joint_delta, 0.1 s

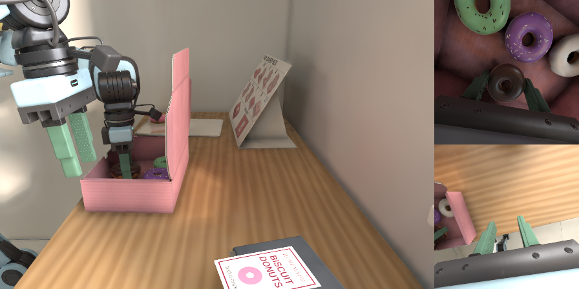R joints 128 56 -91 103 92 -91 49, 529 -314 190, 14 0 -99, -5 -100 0, 40. L joints 104 10 -88 84 76 -88 86, 507 -11 33, 3 0 -100, 20 -98 1, 64. Torso joints 408. Base. Camera 714 -726 368, 2 94 -35, 100 -2 0

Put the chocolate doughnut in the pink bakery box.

R499500500500500500500500 L486497493490488510496515 B500500500
